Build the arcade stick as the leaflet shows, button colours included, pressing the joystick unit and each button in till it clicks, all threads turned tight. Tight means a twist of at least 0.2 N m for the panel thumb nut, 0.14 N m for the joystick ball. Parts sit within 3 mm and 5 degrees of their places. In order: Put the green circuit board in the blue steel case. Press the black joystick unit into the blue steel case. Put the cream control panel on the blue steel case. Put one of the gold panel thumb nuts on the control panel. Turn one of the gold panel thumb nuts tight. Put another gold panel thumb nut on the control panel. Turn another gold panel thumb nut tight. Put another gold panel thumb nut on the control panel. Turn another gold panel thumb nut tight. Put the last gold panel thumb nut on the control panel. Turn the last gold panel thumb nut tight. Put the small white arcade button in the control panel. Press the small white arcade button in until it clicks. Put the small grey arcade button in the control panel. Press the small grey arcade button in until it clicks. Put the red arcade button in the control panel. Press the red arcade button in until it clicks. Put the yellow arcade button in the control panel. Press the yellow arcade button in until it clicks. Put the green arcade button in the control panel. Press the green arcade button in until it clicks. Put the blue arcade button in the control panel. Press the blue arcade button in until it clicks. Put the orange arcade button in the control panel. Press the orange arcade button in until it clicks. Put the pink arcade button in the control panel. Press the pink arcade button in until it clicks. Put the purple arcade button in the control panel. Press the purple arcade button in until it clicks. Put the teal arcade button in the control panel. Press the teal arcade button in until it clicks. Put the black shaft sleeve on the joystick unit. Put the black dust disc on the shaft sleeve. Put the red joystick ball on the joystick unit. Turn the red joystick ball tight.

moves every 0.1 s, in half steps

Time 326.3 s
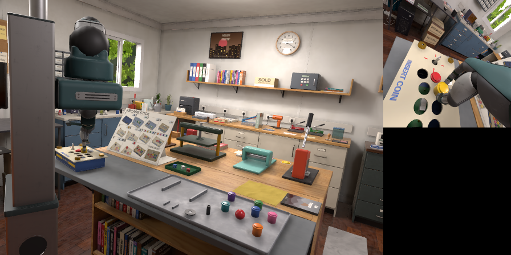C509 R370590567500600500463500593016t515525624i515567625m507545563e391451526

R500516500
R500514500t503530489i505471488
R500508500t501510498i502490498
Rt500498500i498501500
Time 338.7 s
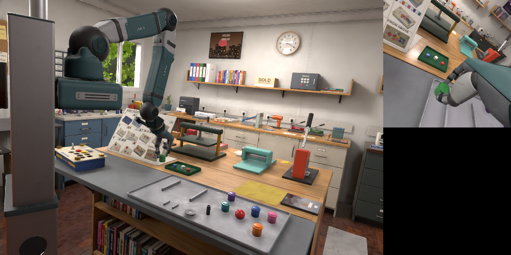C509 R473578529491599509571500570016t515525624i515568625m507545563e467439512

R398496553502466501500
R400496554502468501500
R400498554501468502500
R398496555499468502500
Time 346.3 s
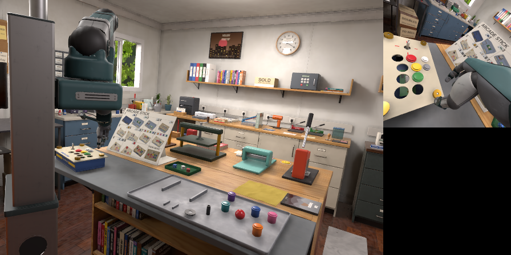C509 R398581556487599500500500600029t515516624i515577625m506544574e409441527

R609504470500528500500t500501500
R608504466499526498500
R608506461499526498500
R605506456501528498500
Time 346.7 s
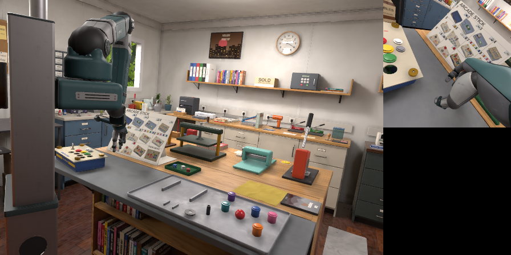C509 R420582549488599503520500598028t515517624i515577625m506544574e425442528

R605504450501528498500
R602504445499528498500
R599504442499530498500
R599504442499530498500
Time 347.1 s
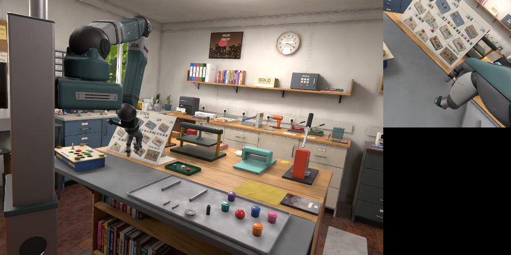C509 R441583538490599505541500591028t515517624i515577625m506544574e443445526

R599504440499532498500
R599504440499532498500
R597504439497532497500
R599504440497532497500
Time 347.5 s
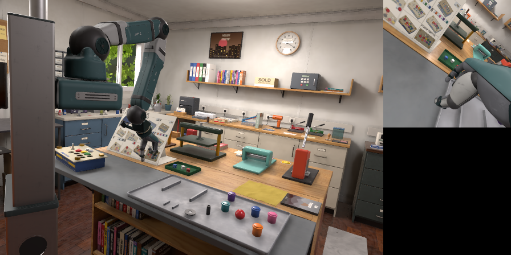C509 R462583526492600506562500579028t515517624i515577625m506544574e463446519

R599504440499532498500
R597504439499532498500
R598504438497532497500
R600502438497532497500
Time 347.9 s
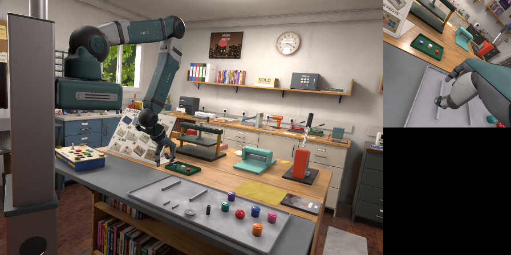C509 R482584514495600506579500561028t515517624i515577625m506544574e480446505

R599502440499530498500
R598504438497528497500
R598504438497526497500
R598502438496526499500
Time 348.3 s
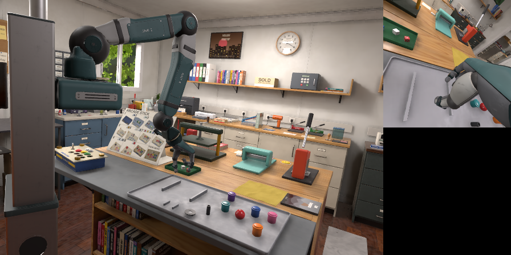C509 R503585502498600505590500543028t515517624i515577625m506544574e491446490

R598502438496524499500
R598502438496522499500
R594502438498520499500
R594502438499520498500
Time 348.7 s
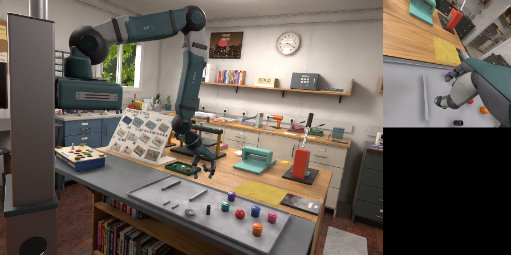C509 R521586491498600504596501529028t515517624i515577625m506544574e497445476

R594502436497518497500
R596502437496516499500
R596502439496514499500
R594504438496514499500
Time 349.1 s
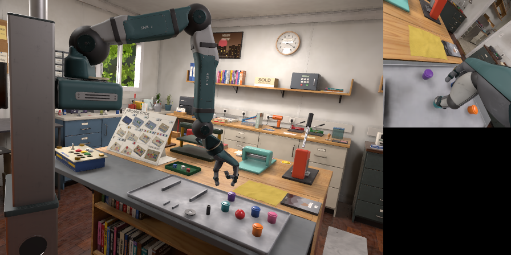C509 R544586477499600502599500515028t515517624i515577625m506544574e501447465

R592504438498512499500
R591504442498512499500
R578514448498508499500
R563526458498506499500
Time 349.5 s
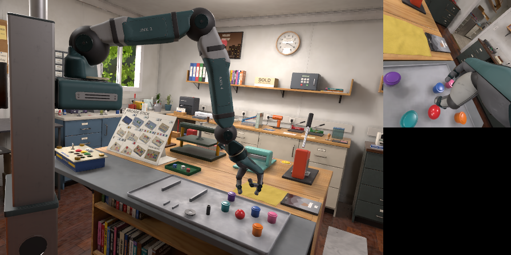C509 R563588465499600501600501507028t515517624i515577625m506544574e504453457

R540536472499504498500
R519540485
R506526493
R501510496
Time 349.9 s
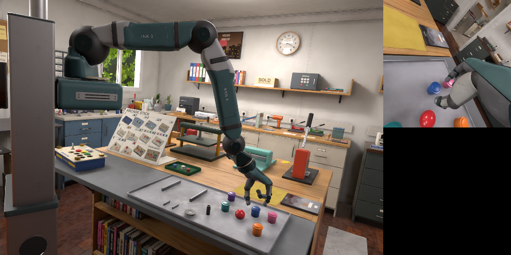C509 R568595461500600500600500505028t515517624i515577625m506544574e506462454

R501500498500500500500
hold
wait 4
R498500499
hold
